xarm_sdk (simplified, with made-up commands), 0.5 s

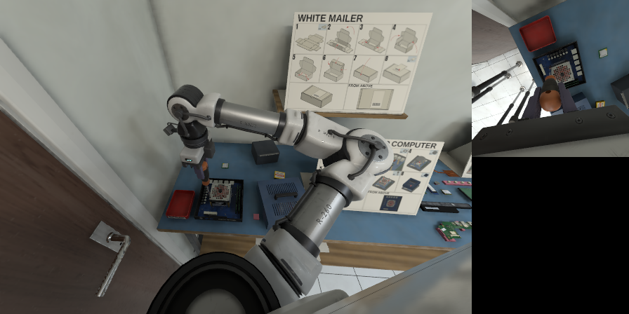R 587 -14 239, 0 -1 -100, 89 -46 1, 31. Base. Head -16 45. Camera 247 -23 622, 68 -20 -71, -28 -96 0
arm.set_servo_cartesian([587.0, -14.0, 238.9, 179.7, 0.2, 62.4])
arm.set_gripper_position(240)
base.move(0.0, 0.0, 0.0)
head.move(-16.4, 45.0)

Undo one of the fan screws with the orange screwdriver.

arm.set_servo_cartesian([584.0, -13.8, 237.0, 180.2, 0.2, 130.0])
arm.set_gripper_position(166)
